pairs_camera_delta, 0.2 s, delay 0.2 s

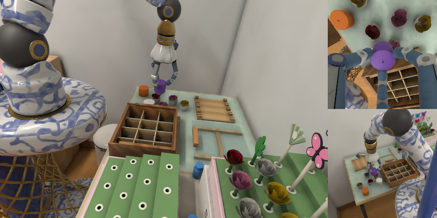R -12 -107 744, -11 79 61, 52 57 -64, 39, tips 0 -27 146, 24 14 146, -25 14 146. Base. Camera 1247, 8 -83 -55

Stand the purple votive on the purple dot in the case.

position x=-62 y=+43 z=-71 rotation rx=+2.1 ry=-3.9 rz=-0.4 grip=-15 thumb thumb_x=+0 thumb_y=+13 thumb_z=-5 index index_x=-15 index_y=-9 index_z=-7 middle middle_x=+15 middle_y=-9 middle_z=-7 | base forward=+0 left=+0 turn_left=+0.0
